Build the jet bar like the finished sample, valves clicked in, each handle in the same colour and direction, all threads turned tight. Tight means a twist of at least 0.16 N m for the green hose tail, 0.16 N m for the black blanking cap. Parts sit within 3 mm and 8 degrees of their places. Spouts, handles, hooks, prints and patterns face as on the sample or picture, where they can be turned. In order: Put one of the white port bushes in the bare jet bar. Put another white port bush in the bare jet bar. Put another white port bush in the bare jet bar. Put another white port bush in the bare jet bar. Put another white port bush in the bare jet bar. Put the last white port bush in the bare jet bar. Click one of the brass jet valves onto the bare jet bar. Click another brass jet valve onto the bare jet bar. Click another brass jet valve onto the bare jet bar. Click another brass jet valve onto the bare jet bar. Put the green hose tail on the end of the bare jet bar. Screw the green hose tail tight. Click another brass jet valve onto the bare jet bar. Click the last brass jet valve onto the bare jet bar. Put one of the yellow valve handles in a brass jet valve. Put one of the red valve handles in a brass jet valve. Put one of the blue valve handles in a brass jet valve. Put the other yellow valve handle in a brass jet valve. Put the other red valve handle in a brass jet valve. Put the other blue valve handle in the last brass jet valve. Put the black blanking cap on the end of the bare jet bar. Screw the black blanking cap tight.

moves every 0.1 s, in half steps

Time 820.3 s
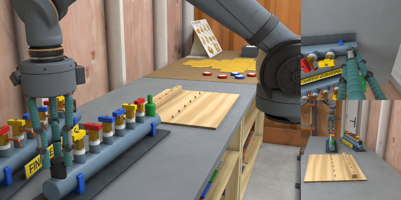C517 R450580410500600500513500401032e504484400

R501498502502596499500
R501498502500560500500
R501498502501524502500
hold
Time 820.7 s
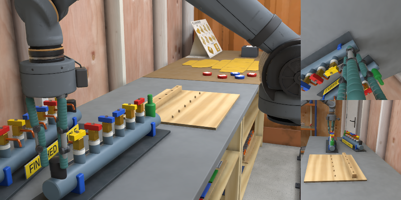C517 R450580410500600500477500403032e504485399

R501498502502502499490
hold
hold
hold
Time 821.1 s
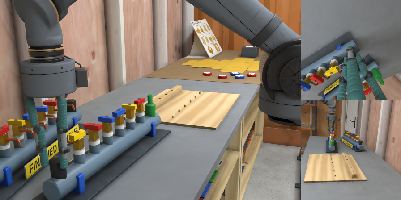C517 R450580410500600500477500403032e504485399

hold
R501498502502508499500
R501498502502516499500
R501498502500514500500
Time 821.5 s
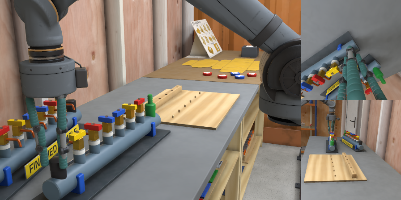C517 R450580410500600500472500404032e504485398

hold
hold
R501498502500504500512
hold
hold
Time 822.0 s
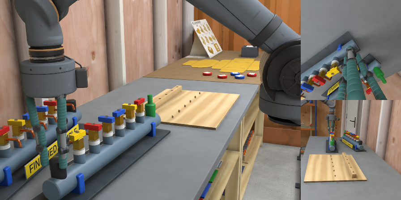C517 R450580410500600500471500404032e504485399

hold
hold
hold
hold
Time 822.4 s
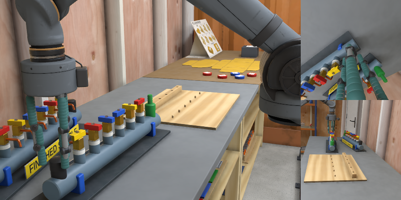C517 R450579411500600500469500405044e504485399

hold
hold
hold
R501476497
R502452499
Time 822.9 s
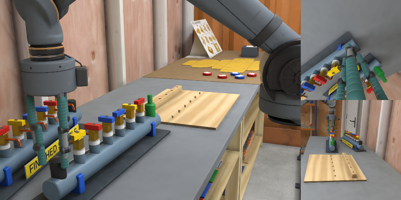C517 R450577410500600500469500405044e505484398

R512434505
R526428511
R548430519
R563436522
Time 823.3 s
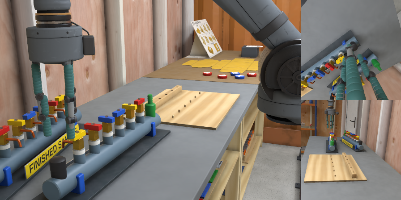C517 R456562412499600500469500405044e513476399

R557452520
R538470513
R517488507
R505496503
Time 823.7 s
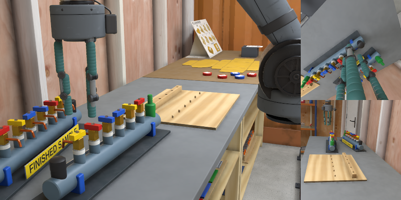C517 R464555416499600500469500405044e521471399

hold
hold
hold
hold
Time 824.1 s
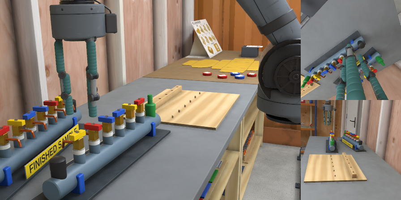C517 R465554416500600500469500405044e521471399

hold
hold
hold
hold
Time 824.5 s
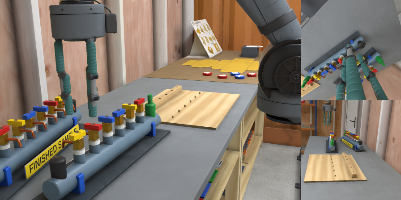C517 R465555416500600500469500405044e520471399

done
